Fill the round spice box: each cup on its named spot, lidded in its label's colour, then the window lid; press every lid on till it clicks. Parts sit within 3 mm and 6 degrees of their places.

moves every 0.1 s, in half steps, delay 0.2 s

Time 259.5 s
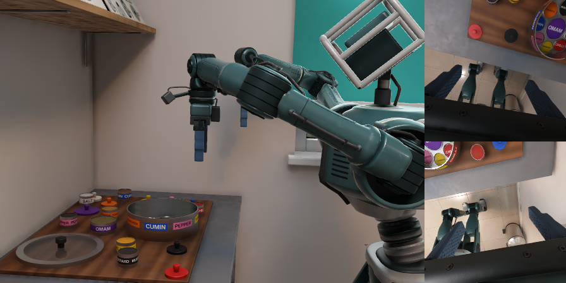C509 R527547639500600500505500600110e595515662 L493555538500600500505500600110e523512470

hold
B499497506
B498491521
B496483539
B495478550
B495477551
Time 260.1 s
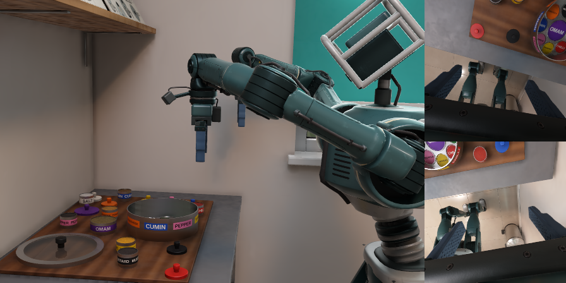C509 R521547638500600500499500600110e588515664 L494555534500600500499500600110e528512469

B496481543
B497488527
B498495513
B497494517
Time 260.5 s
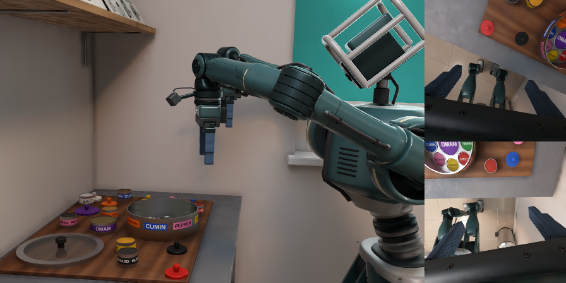C509 R511547634501600500486500599110e574515669 L497555528500600500487500599110e539512467

B494487533
B491481548
B491479553
B492480548
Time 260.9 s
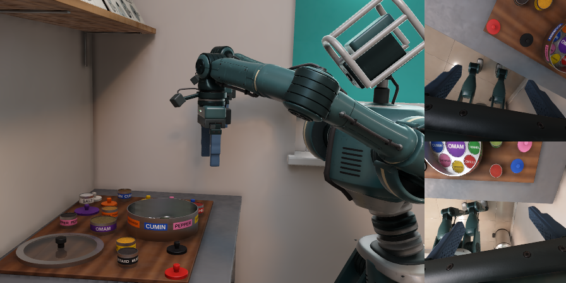C509 R505547630501600500477500597110e564515670 L501555523500600500478500597110e548512466

B494486534
B497494516
B497496513
B493491526
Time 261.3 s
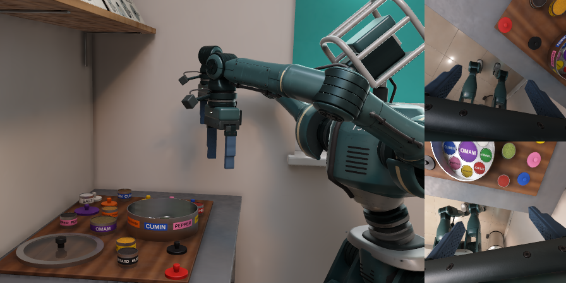C509 R498547625501600500467500594110e553515671 L506555518500600500467500594110e559512467

B489485543
B487481552
B487481551
B490485541
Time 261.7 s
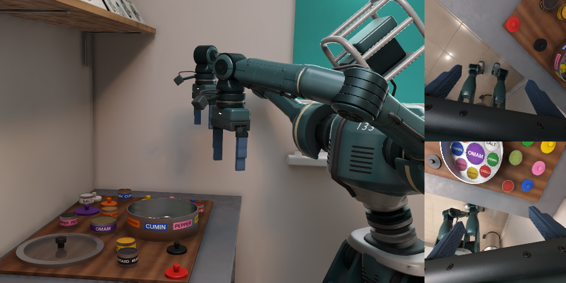C509 R493547618501600500457500590110e542515670 L513555513500600500457500590110e571512468

B495493522
B497497512
B493494520
B487488538
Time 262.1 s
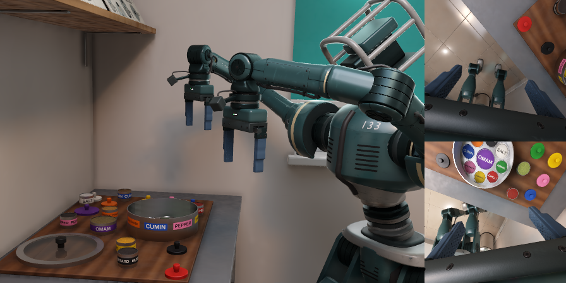C509 R490547612501600500449500586110e534515668 L518555509500600500449500586110e580512469

B483484550
B483484552
B486486544
B491492527
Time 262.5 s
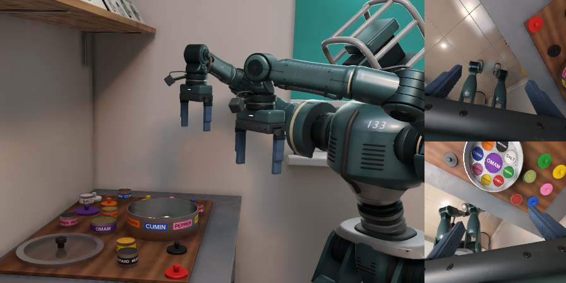C509 R488547603501600500438500579110e524515665 L530555505500600500438500579110e596512474

B495496513
B494496517
B488492534
B482488549
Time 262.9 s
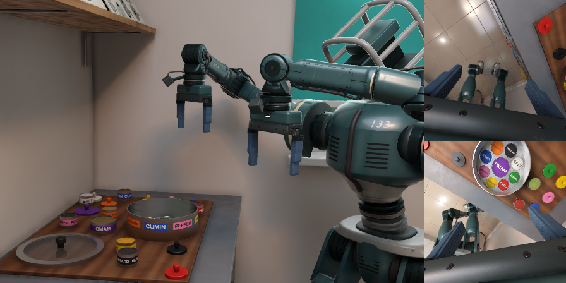C509 R487547598501600500433500574110e519515663 L535555503500600500433500574110e604512477

B479487553
B482489547
B488492532
B495496514
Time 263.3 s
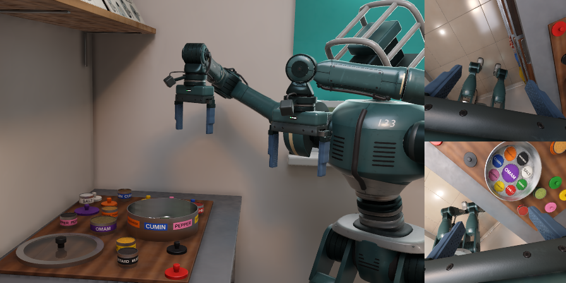C509 R488547588501600500423500563110e510515656 L550555501500600500423500564110e622512485

B501498502
B504497498
B504495499
B504494500
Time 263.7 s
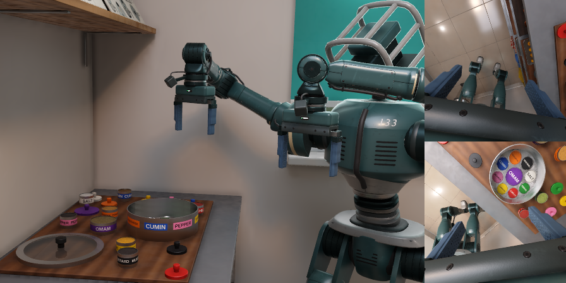C509 R488547586500600500421500562110e508515655 L552555501500600500421500562110e624512486

B503495500
hold
hold
B500500500
